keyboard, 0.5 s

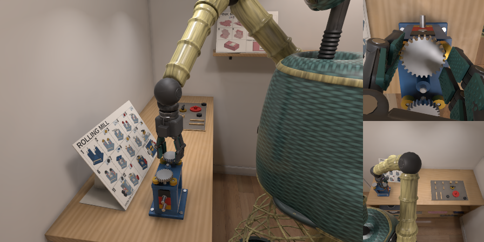R -44 434 625, 0 100 0, 91 0 -42, 58. Base. Camera 624, -1 44 90, 100 1 0

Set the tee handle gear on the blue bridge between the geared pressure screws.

> r19 w3 x30
